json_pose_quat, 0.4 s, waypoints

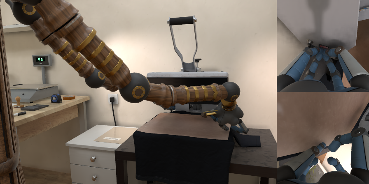R 923 -122 830, 43 48 -76, 81 15 56, 13, tips 0 2 178, 34 0 132, 0 34 133, -34 0 132. L 938 372 845, 68 -36 -64, 7 -84 54, 1, tips 0 10 174, 11 1 178, 2 -11 177, -10 -1 177. Camera 38 -1014 1222, 41 90 -16, 90 -42 -4
{"right": {"position": [0.923, -0.122, 0.830], "rotation": [0.036, 0.553, 0.758, 0.344], "gripper": 0.013, "thumb": [0.000, 0.002, 0.178], "index": [0.034, 0.000, 0.132], "middle": [0.000, 0.034, 0.133], "ring": [-0.034, 0.000, 0.132]}, "left": {"position": [0.938, 0.372, 0.845], "rotation": [0.252, 0.896, 0.136, 0.340], "gripper": 0.001, "thumb": [0.000, 0.010, 0.174], "index": [0.011, 0.001, 0.178], "middle": [0.002, -0.011, 0.177], "ring": [-0.010, -0.001, 0.177]}}

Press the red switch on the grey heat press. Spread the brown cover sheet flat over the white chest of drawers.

{"right": {"position": [0.922, -0.121, 0.825], "rotation": [0.033, 0.554, 0.758, 0.342], "gripper": 0.024, "thumb": [0.000, -0.010, 0.183], "middle": [0.000, 0.035, 0.133]}, "left": {"position": [0.940, 0.370, 0.845], "rotation": [0.251, 0.896, 0.136, 0.340], "gripper": 0.000, "thumb": [0.000, 0.006, 0.169], "index": [-0.005, 0.001, 0.165], "middle": [0.001, 0.005, 0.164], "ring": [0.006, -0.001, 0.165]}}
